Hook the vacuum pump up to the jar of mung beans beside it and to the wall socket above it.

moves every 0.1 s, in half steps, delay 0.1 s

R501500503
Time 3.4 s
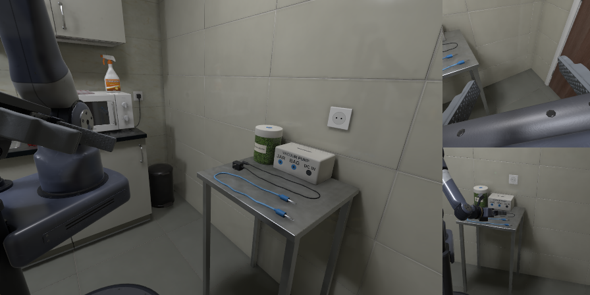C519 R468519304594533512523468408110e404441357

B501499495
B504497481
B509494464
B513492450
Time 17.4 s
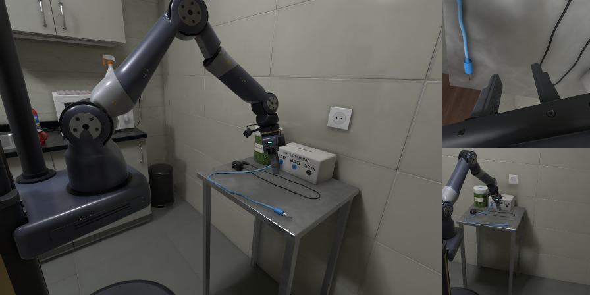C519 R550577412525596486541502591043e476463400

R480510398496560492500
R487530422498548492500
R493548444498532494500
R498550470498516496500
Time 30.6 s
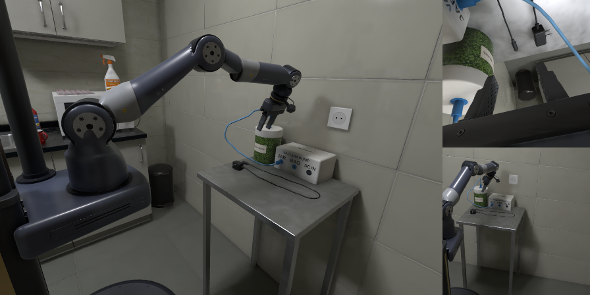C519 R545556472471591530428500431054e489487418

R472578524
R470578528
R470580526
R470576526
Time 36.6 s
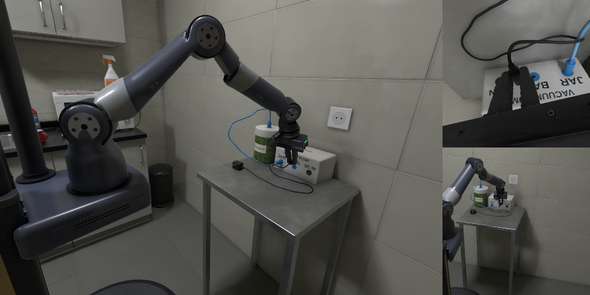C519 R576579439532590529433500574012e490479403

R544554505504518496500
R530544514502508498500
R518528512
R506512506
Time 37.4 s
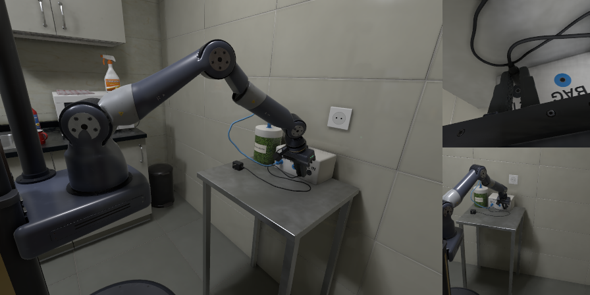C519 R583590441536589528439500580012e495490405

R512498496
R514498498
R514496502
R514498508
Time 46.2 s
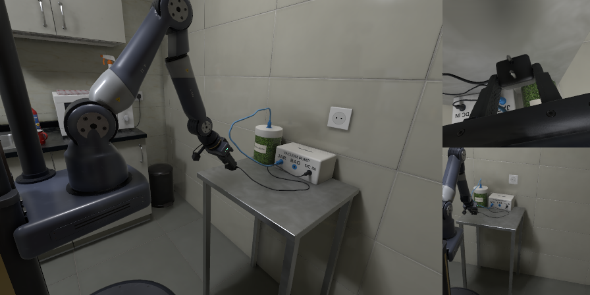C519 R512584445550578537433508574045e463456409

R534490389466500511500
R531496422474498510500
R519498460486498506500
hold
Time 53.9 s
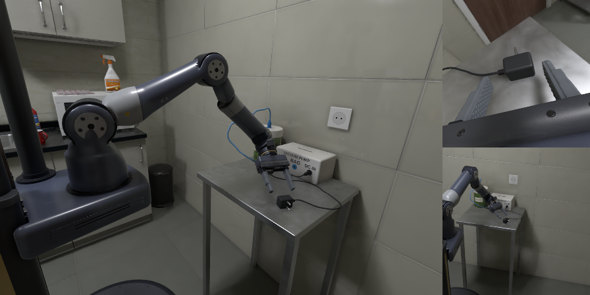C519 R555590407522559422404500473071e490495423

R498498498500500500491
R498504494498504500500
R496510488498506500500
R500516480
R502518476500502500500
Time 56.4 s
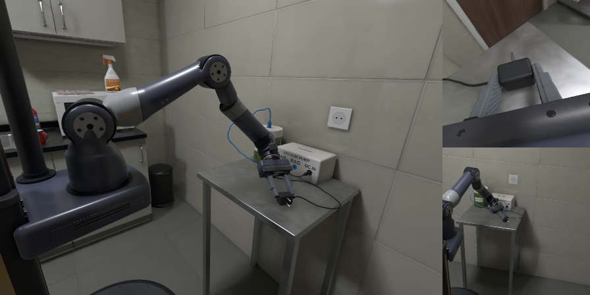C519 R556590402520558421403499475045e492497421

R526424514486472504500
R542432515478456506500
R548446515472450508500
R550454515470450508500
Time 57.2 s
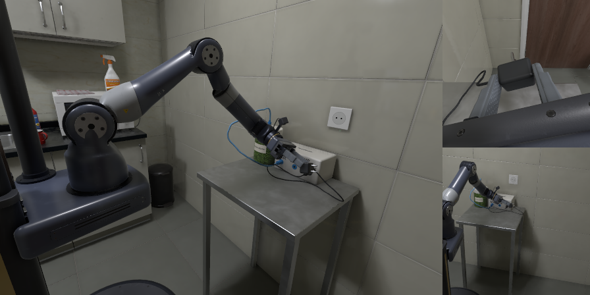C519 R573566410562535430436470429045e486486422

R540458531462454509500
R539460533462456509500
R537458533460458509500
R535458535458458507500
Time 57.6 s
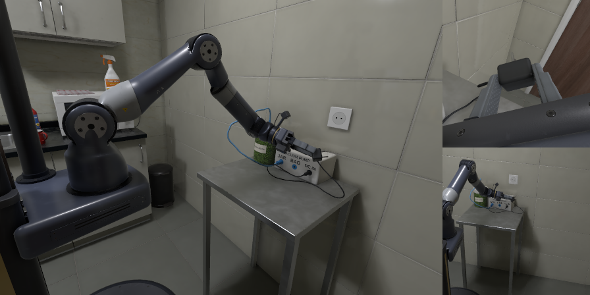C519 R583556418583521448468441426045e485483420

R533460540456460507500
R533460542456462505500
R531460542454462503500
R527460542454464503500
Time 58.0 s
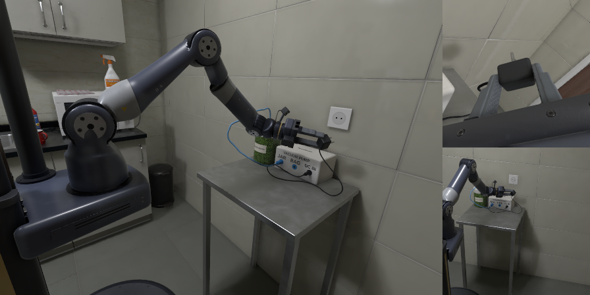C519 R590549426594511467488420441045e484481419

R523462546452464501500
R519462548452464499500
R519464550452468497500
R521464554452470497500
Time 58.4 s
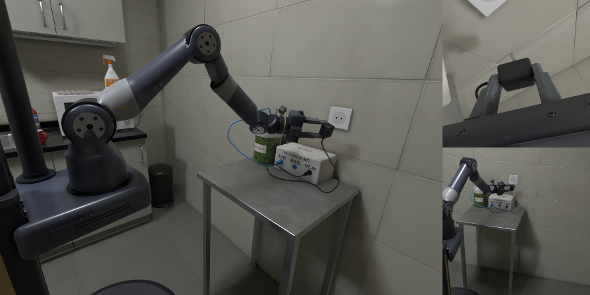C519 R596540438600503492501403477045e484479416

R529472558460476497500
R537480555472482496500
R535490543486490496500
R526494526496496498500
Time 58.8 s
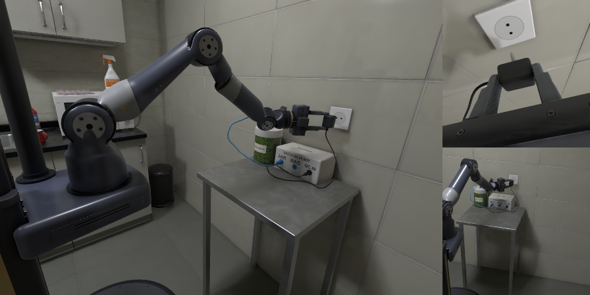C519 R603536450600500506500400500045e486482417

R512496510
hold
hold
hold
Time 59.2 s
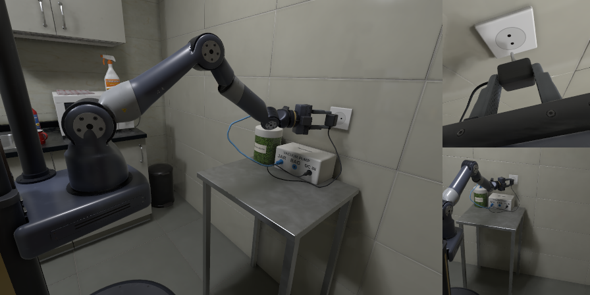C519 R605536451600500506500400500045e487484417

hold
R504498504
R510498508
R516498514
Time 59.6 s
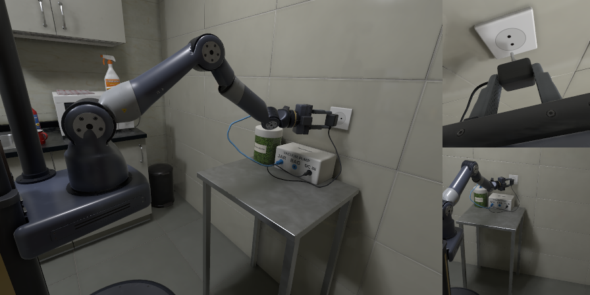C519 R606536452600500506500400500045e488485418

R518496516
R514496514
R512496510
R512498510
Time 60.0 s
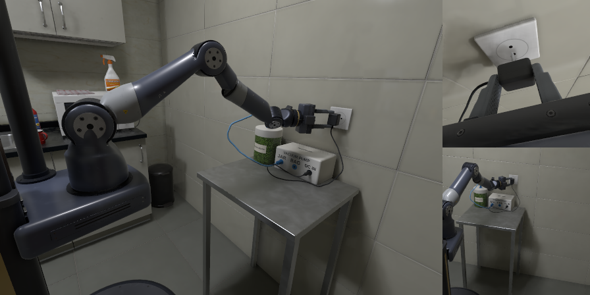C519 R610535455600500506500400500045e489489419

R514498512
R514498512500498500500
R516498512
R516498512500496500500
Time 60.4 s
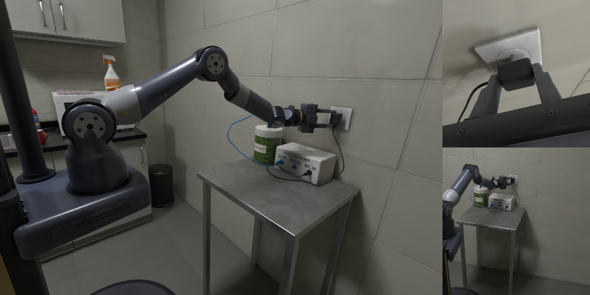C519 R613535457600500507500400500045e490491420

R520498516
R520498516
R524498520
R522498518
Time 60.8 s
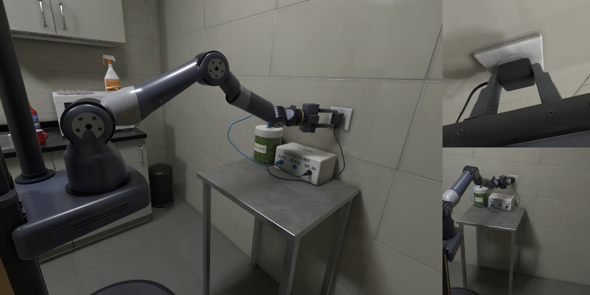C519 R615535459600500507500400501045e491496421

hold
hold
R506498502500498500500
R496500494500500500500
R494500492
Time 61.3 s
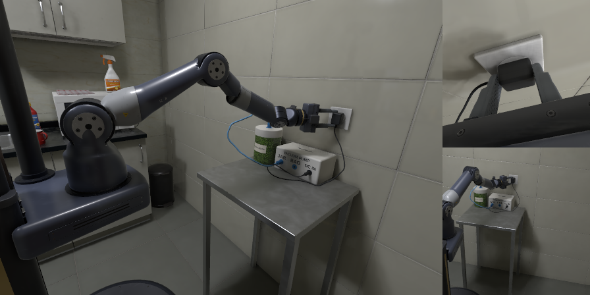C519 R615535459600500507500400501045e491494421

hold
hold
R496500496502500500520
hold
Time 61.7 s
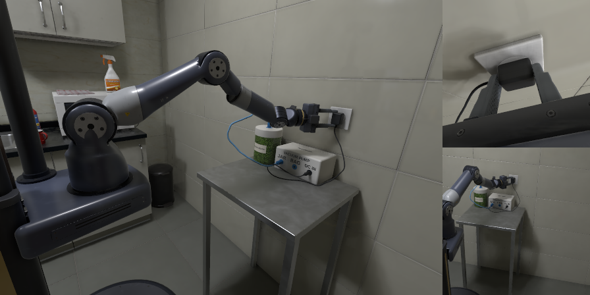C519 R615535459600500507500400501045e491494421

R496498496500500500500
hold
R496500498
R484498496
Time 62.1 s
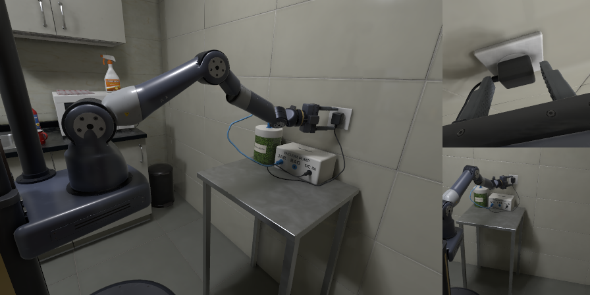C519 R615536459600500507500400500065e491494420

R468498494
R442496489
R422496483500500500505
R410490473
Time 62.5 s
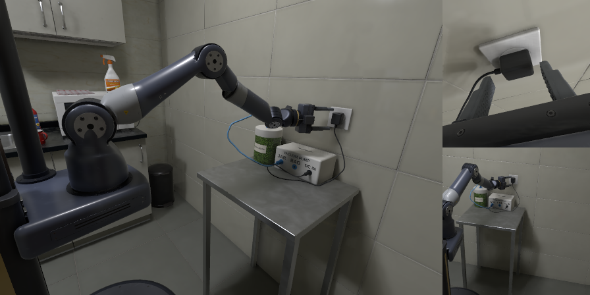C519 R608536457600500507500400500065e488488420

R407486461500502500513
R409480449
R411476441500500500509
R417474437
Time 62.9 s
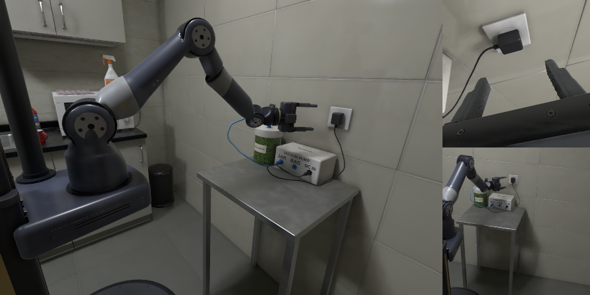C519 R586533448600500506500400501083e476469415

R427476439500500500503
R447482453
R468488470
R484492486
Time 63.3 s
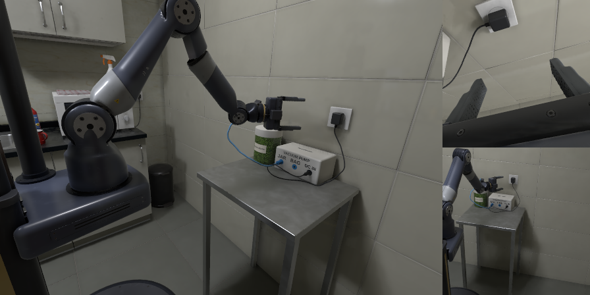C519 R572529437600500507500400501090e469461409

R494496494
hold
hold
hold
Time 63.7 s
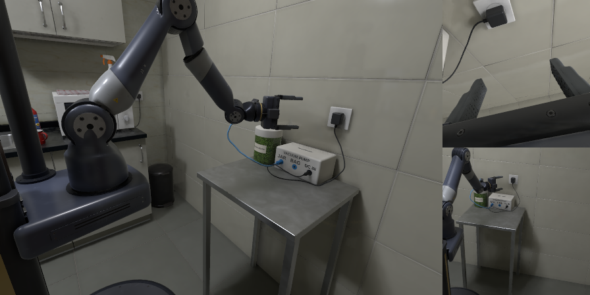C519 R571528436600500507500400501090e468460409

hold
hold
hold
hold
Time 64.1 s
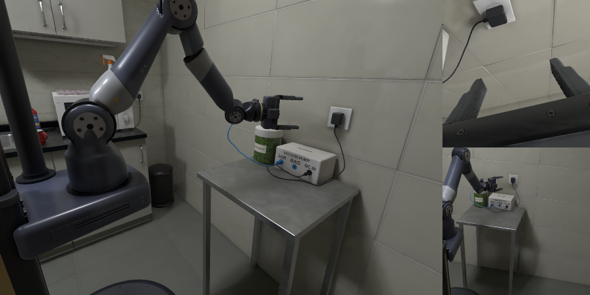C519 R571528436600500507500400501090e468460409

hold
hold
hold
hold
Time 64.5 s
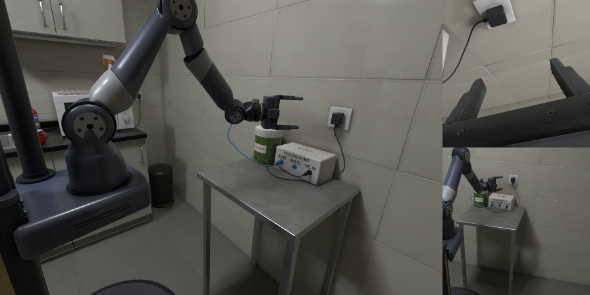C519 R571528436600500507500400501090e468460409

done
